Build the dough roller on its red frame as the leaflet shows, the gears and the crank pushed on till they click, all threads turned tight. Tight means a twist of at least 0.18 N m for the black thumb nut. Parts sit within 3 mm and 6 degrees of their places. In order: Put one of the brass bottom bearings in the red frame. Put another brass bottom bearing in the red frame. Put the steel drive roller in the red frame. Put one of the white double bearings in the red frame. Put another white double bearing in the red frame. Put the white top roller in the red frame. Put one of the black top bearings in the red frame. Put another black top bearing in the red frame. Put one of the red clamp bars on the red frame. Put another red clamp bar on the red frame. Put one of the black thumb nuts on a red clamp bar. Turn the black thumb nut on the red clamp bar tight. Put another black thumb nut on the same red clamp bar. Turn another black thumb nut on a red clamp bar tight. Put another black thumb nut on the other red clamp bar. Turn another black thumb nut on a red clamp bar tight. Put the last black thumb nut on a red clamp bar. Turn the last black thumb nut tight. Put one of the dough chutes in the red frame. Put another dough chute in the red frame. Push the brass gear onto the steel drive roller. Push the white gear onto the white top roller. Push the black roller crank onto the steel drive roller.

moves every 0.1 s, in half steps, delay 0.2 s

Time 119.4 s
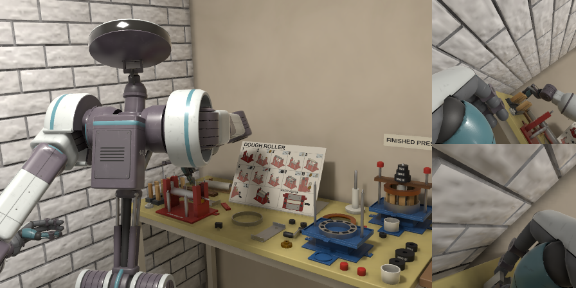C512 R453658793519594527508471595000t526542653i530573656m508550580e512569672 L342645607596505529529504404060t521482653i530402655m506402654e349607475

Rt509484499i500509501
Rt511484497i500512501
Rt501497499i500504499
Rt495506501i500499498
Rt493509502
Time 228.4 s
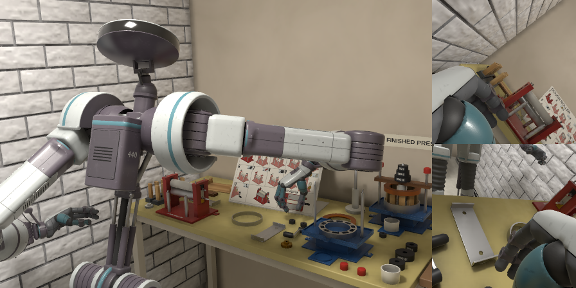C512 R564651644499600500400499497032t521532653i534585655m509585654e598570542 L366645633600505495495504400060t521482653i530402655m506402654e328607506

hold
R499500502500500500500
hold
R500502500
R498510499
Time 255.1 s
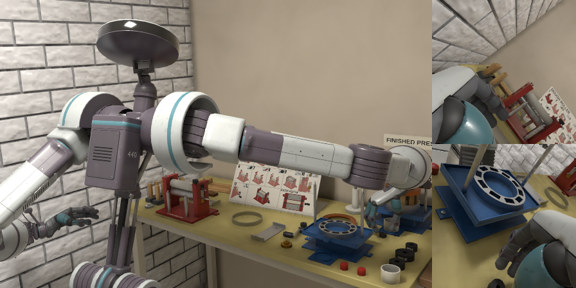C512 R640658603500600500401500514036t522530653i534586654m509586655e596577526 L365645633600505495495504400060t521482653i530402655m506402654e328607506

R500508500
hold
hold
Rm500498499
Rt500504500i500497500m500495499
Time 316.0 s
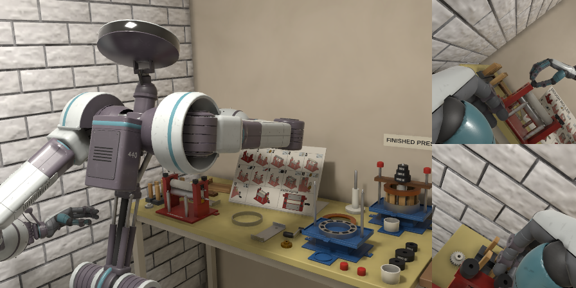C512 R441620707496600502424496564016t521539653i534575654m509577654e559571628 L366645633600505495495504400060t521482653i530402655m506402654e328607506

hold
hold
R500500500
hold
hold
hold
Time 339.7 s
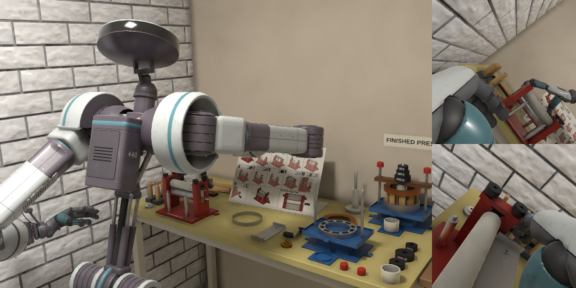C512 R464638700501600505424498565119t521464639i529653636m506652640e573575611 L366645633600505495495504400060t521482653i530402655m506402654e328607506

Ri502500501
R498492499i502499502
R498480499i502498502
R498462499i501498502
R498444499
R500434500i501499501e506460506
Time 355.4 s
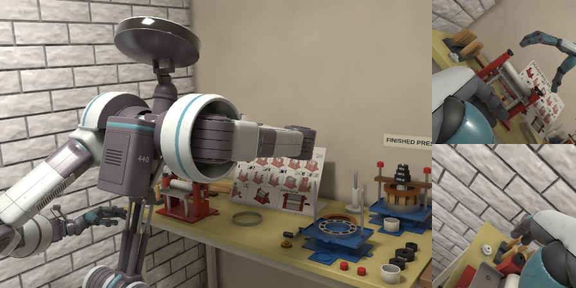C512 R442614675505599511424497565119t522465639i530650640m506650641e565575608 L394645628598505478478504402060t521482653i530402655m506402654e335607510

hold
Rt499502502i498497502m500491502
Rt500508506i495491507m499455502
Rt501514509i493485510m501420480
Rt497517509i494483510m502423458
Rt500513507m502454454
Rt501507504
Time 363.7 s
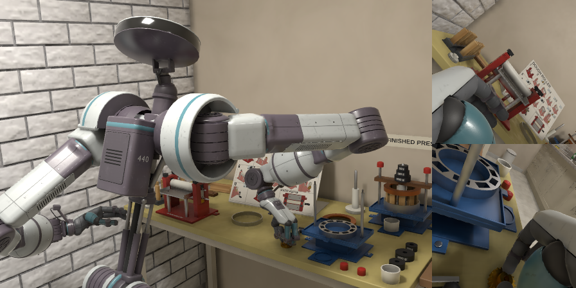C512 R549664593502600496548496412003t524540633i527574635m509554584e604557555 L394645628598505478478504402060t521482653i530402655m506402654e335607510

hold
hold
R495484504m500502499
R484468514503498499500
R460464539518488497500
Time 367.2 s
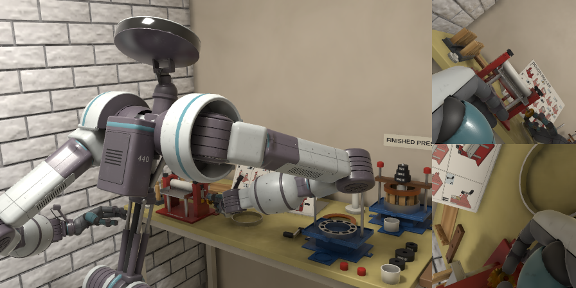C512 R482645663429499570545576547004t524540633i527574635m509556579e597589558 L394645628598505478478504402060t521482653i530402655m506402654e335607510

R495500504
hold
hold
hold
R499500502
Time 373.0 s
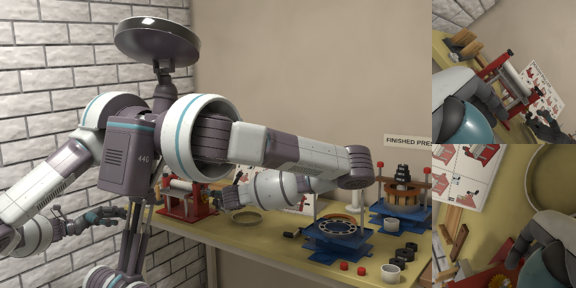C512 R484636662429499570545576546014t524534633i526582635m509555593e599582557 L394645628598505478478504402060t521482653i530402655m506402655e335607510

R499394497497510498500
R500414493493522496500
R498446492490538494500
R493472493486550492500
R489486495482558491500
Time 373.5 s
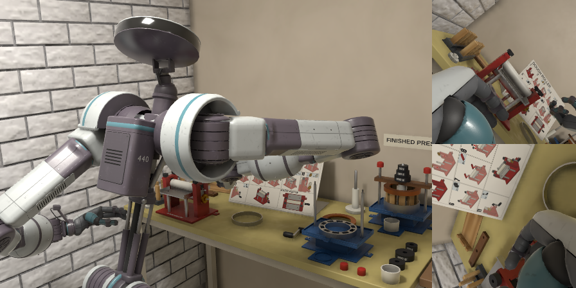C512 R486613660441505581554577534014t524534633i526582635m509555593e600563565 L394645628598505478478504402060t521482653i530402655m506402654e335607510

R488488497481564493500
R487490499480566495500
R487490499477568495500e385542624
R487488499478568498500e387478621
R486488500480564502500e396398612
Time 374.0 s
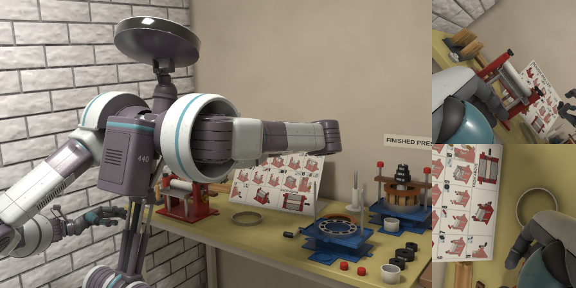C512 R486610659494525597564575484014t524534633i526582635m509555593e577571598 L394645628597505478478504403060t521482653i530402655m506402654e335607510

R489488503481562505500e405372589
R491490504477566507500e415396565
R492490505478568510500e429432546
R494490506480568513500e451462531
R496492507482568517500e470490519
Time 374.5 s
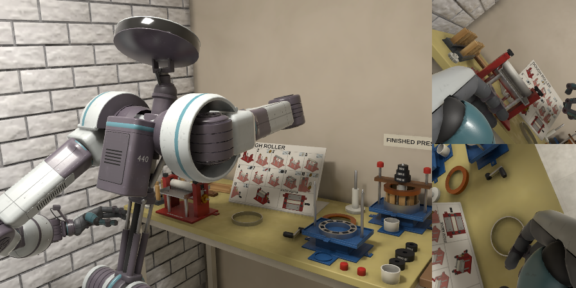C512 R486608659546543577537570439014t524534633i526582635m509555593e553545619 L394645628598505478478504402060t521482653i530402655m506402654e335607510

R497492508483568520500e482504510
R499492509485568521500e493510503
R503496507489566521500e505492496
R505494508492566521500e515488491
R507492507494566522500e528508485
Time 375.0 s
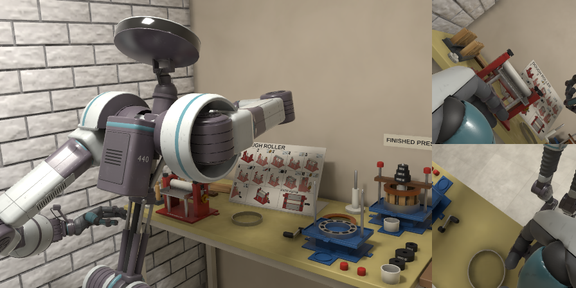C512 R486607658572563531480560423014t524534633i526583635m509555593e550544621 L394645628598505478478504402060t521482653i530402655m506402655e335607510

R509498505496566526500e540530478
R511498505501566524500e549516469
R511496505507568523500e558488460
R511498502507568523500e563496455
R512496500509566524500e569514446
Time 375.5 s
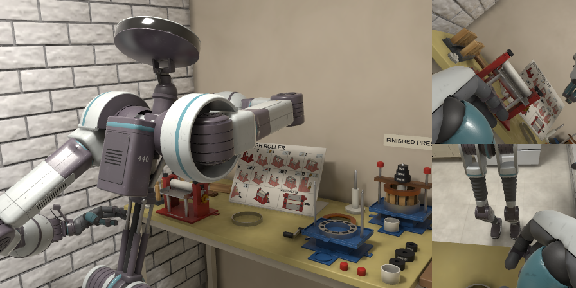C512 R488606658561578486427549452014t524534633i526583635m509555593e560545615 L394645628598505478478504402060t521482653i530402655m506402654e335607510

R513500498512566522500
R515500498516566519500e576540430
R514502497517566518500
R512502496520566517500
R511500493522566514500
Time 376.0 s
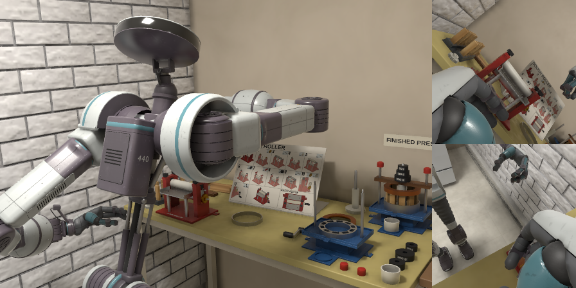C512 R490606657530589466407535511014t524534633i526583635m509555593e579552598 L394645628598505478478504402060t521482653i530402655m506402654e335607510

R512502491523568512500e563502414
R511502490525568509500
R511502490525566506500
R509504489524566503500
R508504491526566500500
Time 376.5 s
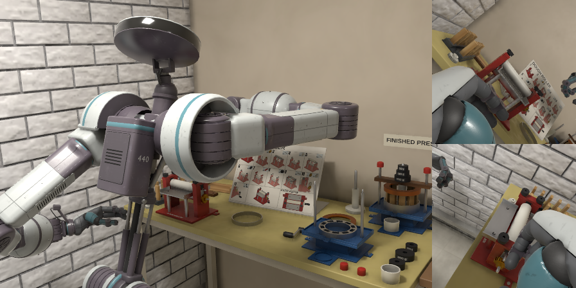C512 R492606655503597476431520570014t524534633i526582635m509555593e595552576 L394645628598505478478504402060t521482653i530402655m506402654e335607510

R506504490526566495500
R505510489524562491500
R507520488520554491500
R507524488516542493500e497514505
Re497506505
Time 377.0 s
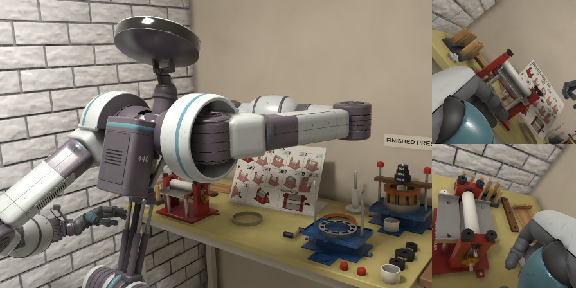C512 R494609653499600496483504598014t524534633i526583635m509555593e599552569 L394645628598505478478504402060t521482653i530402655m506402654e335607510

R501504498504506498500
hold
hold
R502514497498498499500
R506528494498496499500
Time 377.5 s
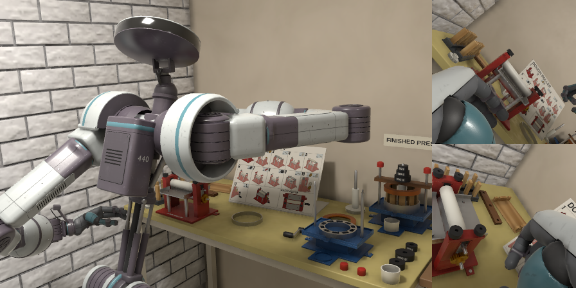C512 R495611652500600500493500600014t524534633i526582635m509555593e599553569 L394645628598505478478504402060t521482653i530402655m506402654e335607510

R506522494
R504508498
hold
hold
B499500500
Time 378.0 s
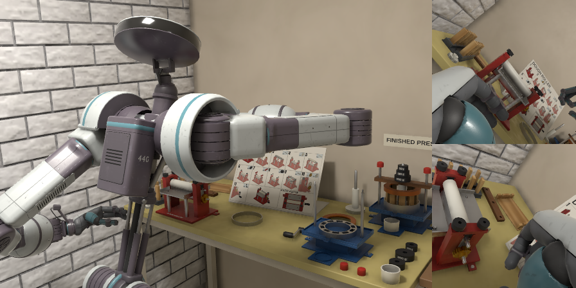C512 R496615651500600500491500600014t524534633i526582635m509555593e599556568 L394645628598505478478504402060t521482653i530402655m506402654e335607510

B491501507
B477502519
B462503532
B451504540
B446504544
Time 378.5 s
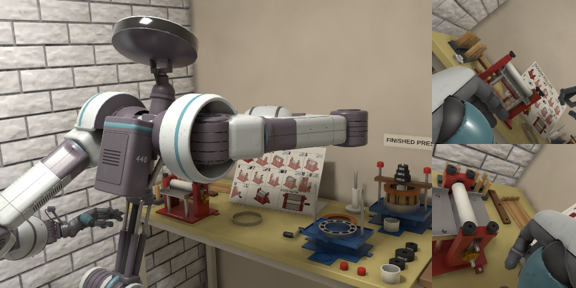C512 R485616649500600499486501599014t524534633i526582635m509555593e592556569 L385645620598505483483503402060t521482653i530402655m506402655e331607498

R496496495 B447504543
B455504538
B468503528
B484501514
hold
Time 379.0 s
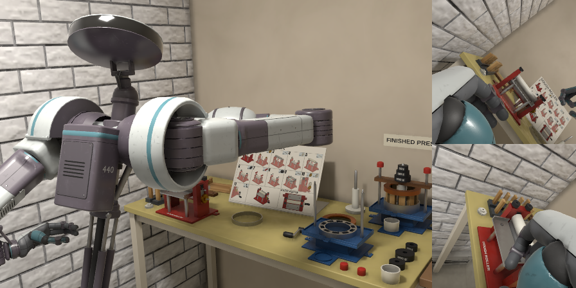C512 R450614633501600500471500596014t524534633i526582635m509555593e568556572 L355645590600505498498504400060t521482653i530402655m506402654e321607463

hold
hold
hold
hold
hold
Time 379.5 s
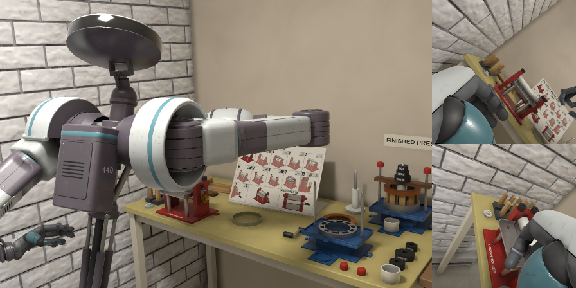C512 R450615634500600499471501596014t524534633i526582635m509555593e568556572 L355645590600505498498504400060t521482653i530402655m506402654e321607462

hold
hold
hold
R498500503
R489494517
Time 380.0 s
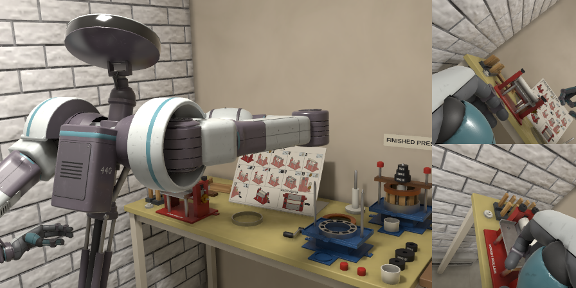C512 R449615633501600500471501596014t524534633i526582635m509555593e568556572 L355645590600505499498504400060t521482653i530402655m506402654e321607462

R479490538501498498500
R463494571502498497500
R449500598502496497500e438492570
R440500611503496495500e428490575
R439498613505496496500e422492572
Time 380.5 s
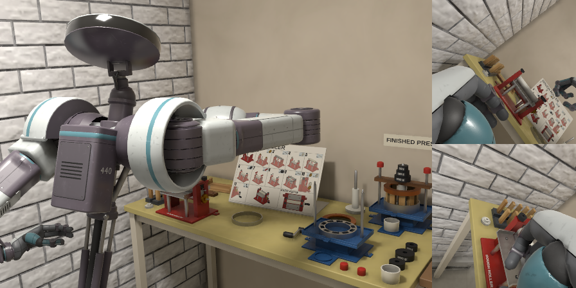C512 R442614647502600500469500595014t524534633i526582635m509555593e559555583 L355645589600505499498504400060t521482653i530402655m506402654e321607462

R440500611505494496500e423496568
R443502611506492494500e422498562
R443506611506492494500e416500559
R440510611508494495500e412502554
R441526610508494495500e411514548
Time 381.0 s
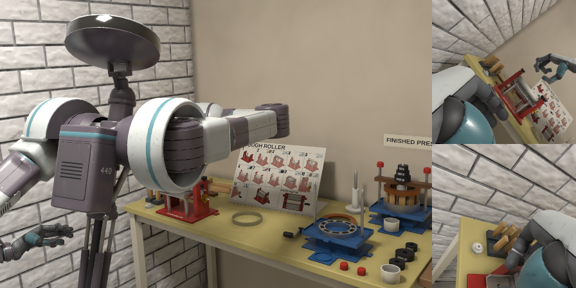C512 R426614678508600503463500593014t524534633i526582635m509555593e537553601 L355645590600505498498504400060t521482653i530402655m506402655e321607462

R445538605509494494500e412522544
R451562594508494495500e416564533
R459582581508494495500e424586524
R473602559508494495500e440580513
R482616536508494495500
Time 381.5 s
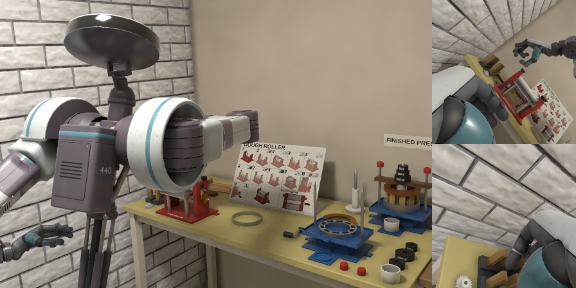C512 R412627705513599508458498591014t524534633i526582635m509555593e513564612 L354645590600505499498504400060t521482653i530402655m506402655e321607462

R492616516507496497500e471602487
R498608503506496499500e479624473
R501582498e487594475
R501550498
R500524500503500499500
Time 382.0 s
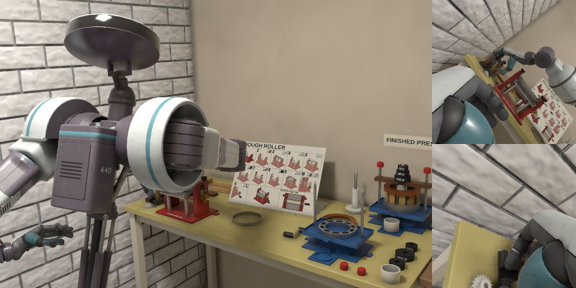C512 R409655710515598511455496589014t524534633i526582635m509555593e504588609 L355645590600505499498504400060t521482653i530402655m506402654e321607462

hold
hold
hold
R502508501
R501514503
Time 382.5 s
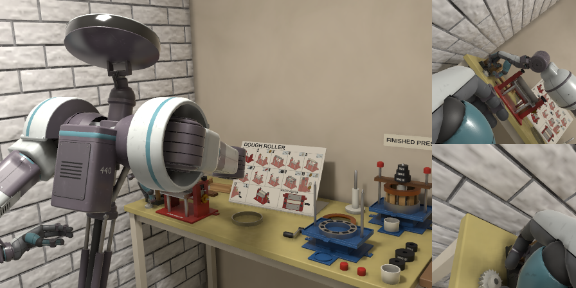C512 R409658710515598513455496589014t524534633i526582635m509555593e504590609 L355645590600505499498504400060t521482653i530402655m506402654e321607462

R498520503
R496522502
R499520502
R500512500
hold
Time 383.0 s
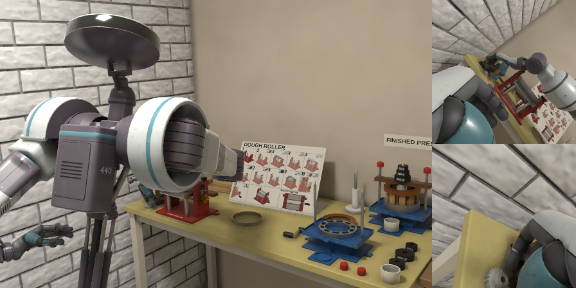C512 R409663710515598512455496589014t524534633i526582635m509555593e502593608 L355645590600505499498504400060t521482653i530402655m506402655e321607462

hold
R500500500
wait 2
R500502500
R500506500
R500508500
R500506500
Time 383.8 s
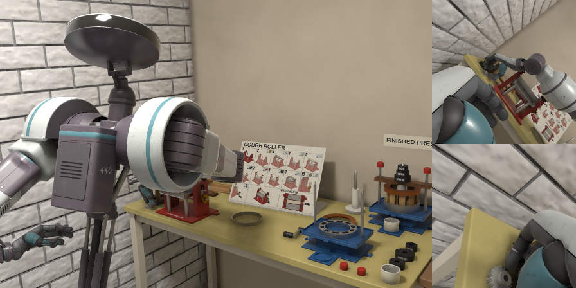C512 R409663710515598513455495589014t524534633i526582635m509555593e502594608 L355645590600505499498504400060t521482653i530402655m506402654e321607462

R500500500
hold
Ri500500501
hold
hold
hold
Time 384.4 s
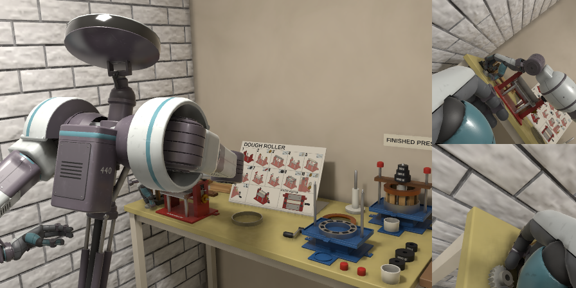C512 R409664710515598513455496589014t524534633i526583635m509555593e502594608 L355645590600505499498504400060t521482653i530402655m506402655e321607462

Rt500503500i500497499
R502502501t501505500i501494499
Rt500504500i500499499
Ri500501500
Rt500497500i500499500
Rt500499500i500496499m500500499
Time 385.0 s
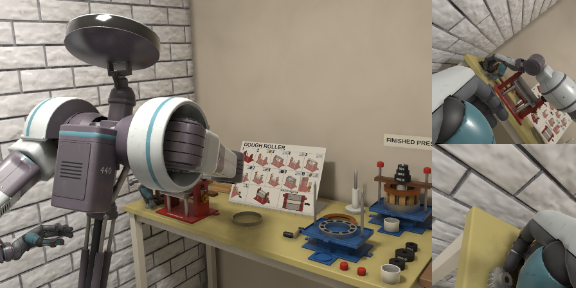C512 R409664710515598513455495589009t524538633i526580635m509555593e502594608 L355645590600505499498504400060t521482653i530402655m506402654e321607462

Rt501501499i501494498m500499496
Rt501501500i501497499
R500502500t500502500i500497500m500500496
Rm500500497
Rm500500497
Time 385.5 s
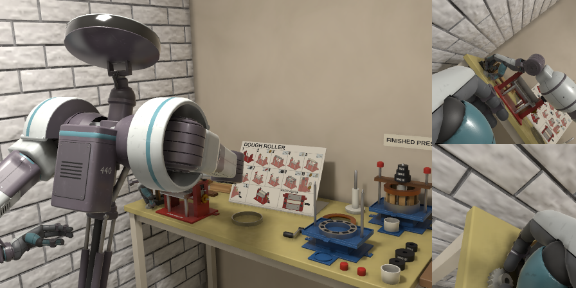C512 R409664710515598513455495589008t524537632i527578634m509554589e502594608 L355645590600505499498504400060t521482653i530402655m506402654e321607462

Rm500500498
hold
Ri500498500
Rt500501500i500499500m500500501
R500502500t500499500i500501500
R500500500
R501498498t500499500i500501500
R502496497
R503498495i500501500
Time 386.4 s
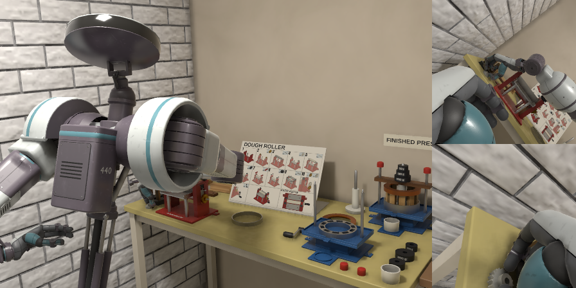C512 R409664710515598513455495589010t524536633i526578635m509554587e502594608 L355645590600505499498504400060t521482653i530402655m506402655e321607462

Rm500500503
Ri500501500m500500505
hold
Rm500500503
Rt500502500i500498500
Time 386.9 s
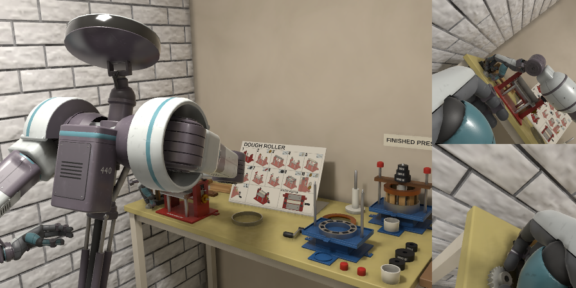C512 R410663709515598513455495589010t524536633i526580635m509554591e503594607 L355645590600505499498504400060t521482653i530402655m506402654e321607462

Rt500503499i500497499
Rt500500501i500499500
Rt500501500i500499500
Rt501505498i501494498m500500498
R500502500t500501500i500500501m500501501
R500504500i500502501
hold
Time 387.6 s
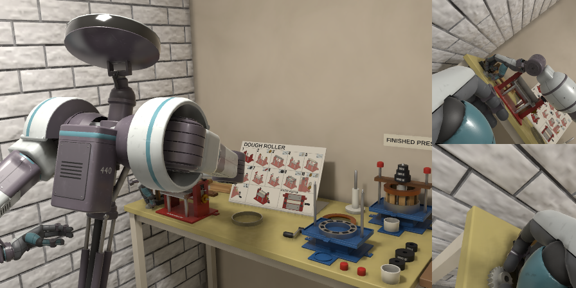C512 R410663710515598513455495589004t524540632i527575634m509554591e503594607 L355645590600505499498504400060t521482653i530402655m506402654e321607462

hold
hold
Rt500503500i500498500
R500504500t500505500i500496500
hold
R500502500t501500500i500500501
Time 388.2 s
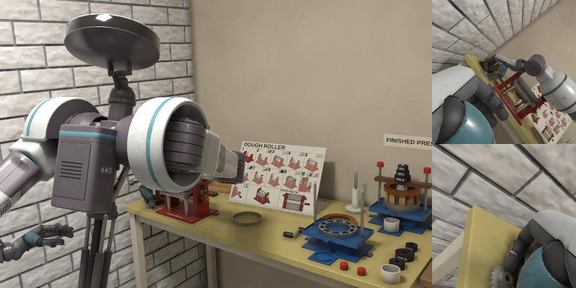C512 R410664709515598513455495589005t524540633i527576635m509555593e503594607 L355645590600505499498504400060t521482653i530402655m506402654e321607462

Rt501502499i501498499m500499498
Rt501505497i501495497m500499496
Rt501506497
Rt501506498i501494498m500500496
Rm500500496
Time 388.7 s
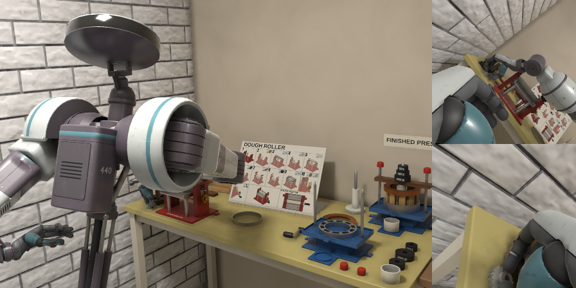C512 R410664709515598513455495589003t524541633i527575634m509554590e503594607 L355645590600505499498504400060t521482653i530402655m506402654e321607462

Rm500500496
Rm500500496
R500494500
R500474500m500500496
R501444503496506502500t501507497i501494497m500500496
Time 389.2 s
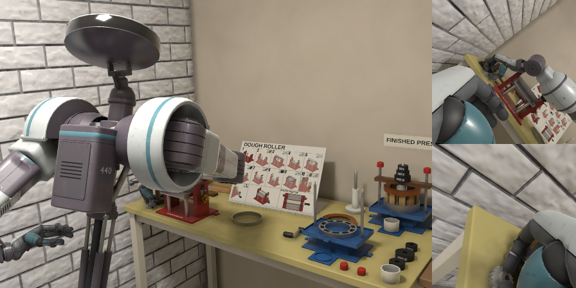C512 R410664709515598513455495589003t524542633i527575635m509554584e503594607 L355645590600505499498504400060t521482653i530402655m506402654e321607462

R501408503489516507500e502454515
R501384503483524513500m500501498e499444521
R502372504478530517500e501422524
R509376501475534522500e511400523
R522374495474538526500e531388515
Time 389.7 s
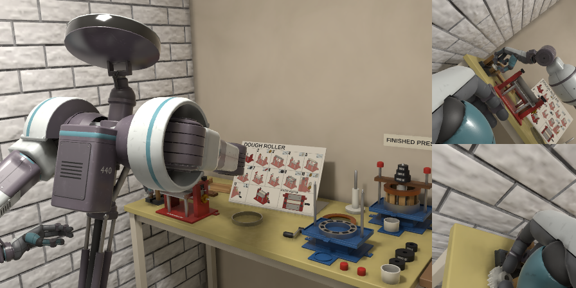C512 R410642710509600502467501594003t524542633i527575635m509555579e504582612 L355645590600505499498504400060t521482653i530402655m506402654e321607462

R544384482476542532500e555402499
R569402465476546535500e585446477
R589420452479548538500e609490457
R603446439480548544500e627526435
R612464433483550546500e633562415
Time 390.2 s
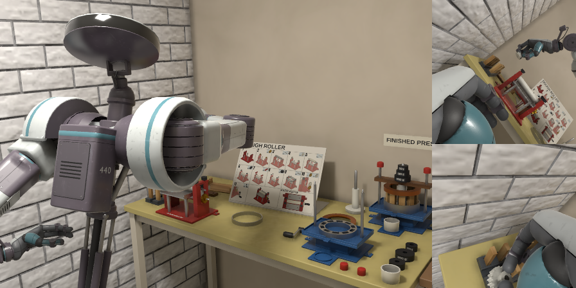C512 R419612703477596483502518598003t524542633i527575635m509555579e522563608 L354645590600505499498504400060t521482653i530402655m506402654e321607462

R617482429488550546500e630580397
R616498426491550549500e627584379
R616502423498550548500e619580362
R615514421501550548500e606584347
R613520420505548545500e591582335
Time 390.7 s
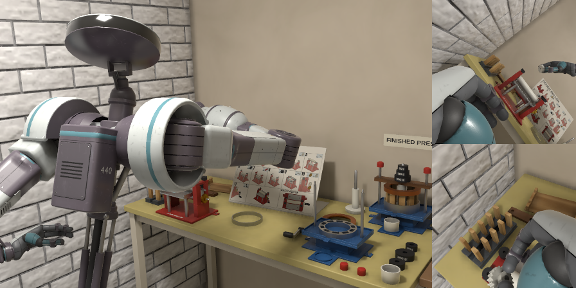C512 R448603686433574495534536587003t524542633i527575635m509555579e557582579 L355645590600505499498504400060t521482653i530402655m506402655e321607462

R608528421509544543500e574580327
R604540423512542541500e556576323
R592558432516540536500e533576330
R565574448514534530500e506578358
R541592464515530526500e482584385
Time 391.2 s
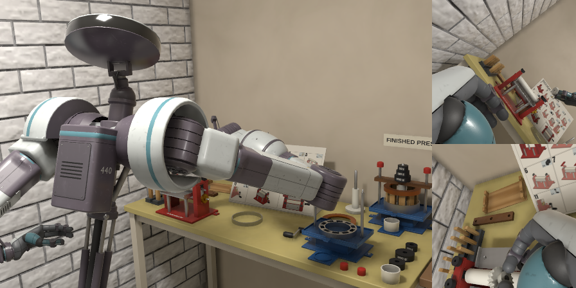C512 R476609667416542533552547571003t524542633i527575635m509555579e574603534 L355645590600505499498504400060t521482653i530402655m506402654e321607462

R519606481513526520500
R501608494513522517500
R487578506509514512500
R481540512
R484514511
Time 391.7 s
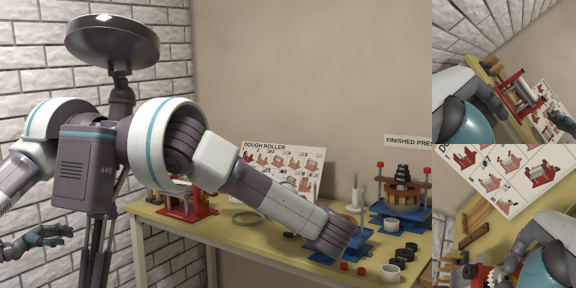C512 R483633661420520557558550564003t524542633i527575635m509555579e564625513 L355645590600505499498504400060t521482653i530402655m506402654e321607462

R492510505500502500500
hold
R501500498
hold
hold
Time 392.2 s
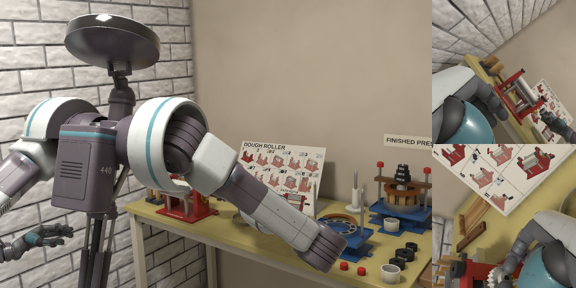C512 R481636663421519559559550563003t524542633i527575635m509555579e562628514 L355645590600505499498504400060t521482653i530402655m506402655e321607462

R497500501
R495500504502502501500
R494500506502504504500e491510504
R493500507502504504500
R493498507503504502500
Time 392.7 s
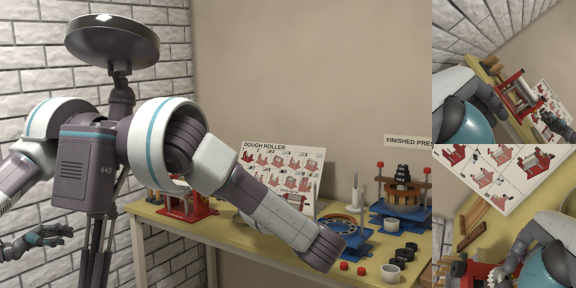C512 R481636664422518559559550563003t524542633i527575635m509555579e560630515 L355645590600505499498504400060t521482653i530402655m506402654e321607462

R493500507
R493500507501502503500
R493500507
R491502506500500500500
R491500506
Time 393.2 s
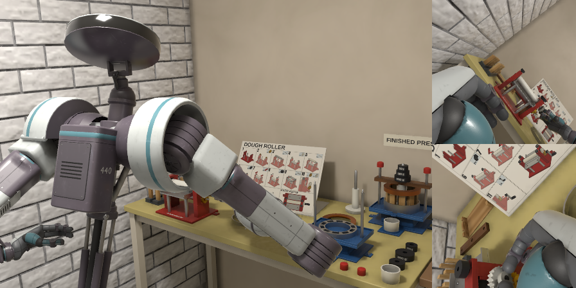C512 R479635666423515562560551562003t524542633i527575635m509555579e557633516 L355645590600505499498504400060t521482653i530402655m506402654e321607462

R494500506
hold
hold
hold
R499500502
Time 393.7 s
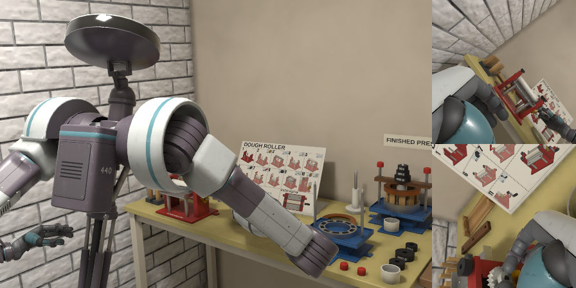C512 R477636667423515562560550563003t524542633i527575635m509555579e557633517 L355645590600505499498504400060t521482653i530402655m506402655e321607462

R495500504
R492500505
R491500506
R491500506
R491500506
R490498508
